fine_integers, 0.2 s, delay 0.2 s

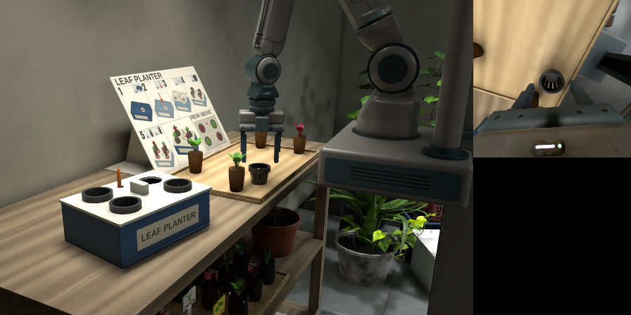R 349 109 77, 0 0 -100, -90 -43 0, 72. Base. Camera -67 1150 404, 40 -87 -28, -91 -42 1
34931,10879,7741,-26581,16697,81,7159,0,0,0

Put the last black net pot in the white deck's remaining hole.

34980,10851,6837,-26593,16703,-66,6860,5,0,-3
